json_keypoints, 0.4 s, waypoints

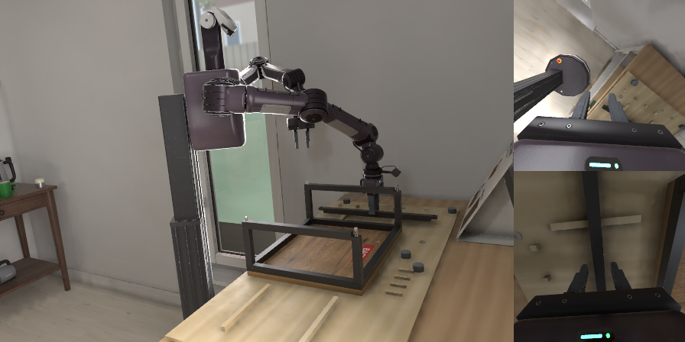R 590 -55 52, 0 0 -100, -52 -85 0, 42. L 371 229 270, -1 0 -100, 100 0 -1, 34. Base. Camera 182 -1595 564, -1 98 -21, 100 -1 -9
{"right": {"points": [590.7, -54.6, 171.8, 606.6, -28.4, 51.7, 574.3, -81.0, 51.8]}, "left": {"points": [371.3, 229.6, 389.6, 397.4, 229.5, 269.5, 343.9, 229.4, 269.8]}, "base": [0.0, 0.0, 0.000]}

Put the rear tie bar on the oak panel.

{"right": {"points": [591.5, -54.6, 158.3, 607.7, -28.0, 38.3, 575.1, -81.0, 38.3]}, "left": {"points": [371.5, 229.7, 389.5, 397.5, 229.5, 269.4, 344.0, 229.5, 269.7]}}
